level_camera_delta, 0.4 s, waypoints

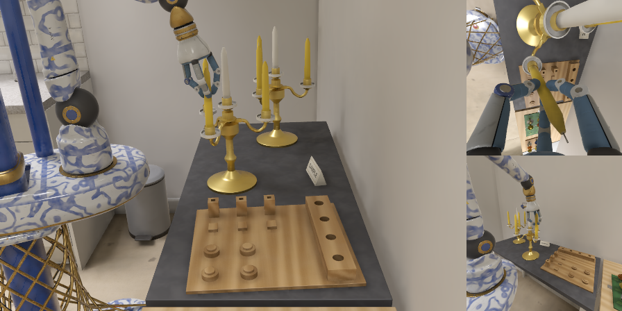R -85 329 1188, 27 96 -4, 83 -26 -50, 13, tips 0 -16 146, 10 6 145, -13 9 146. Base. Camera 653, -2 40 92, 100 6 0

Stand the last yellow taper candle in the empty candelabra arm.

R500511500500500500487t500515492i485494492m519487487 B500500500
